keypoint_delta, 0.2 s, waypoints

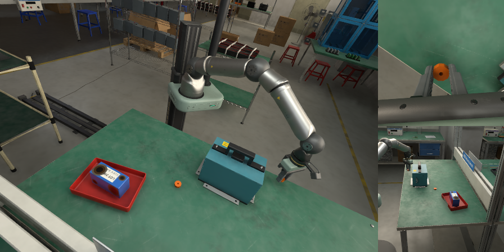R 533 622 482, 0 100 0, -94 0 -33, 25. Base. Camera 662, 11 63 77, 98 -17 0

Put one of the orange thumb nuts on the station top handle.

R499494500478500492526500508 B500500500
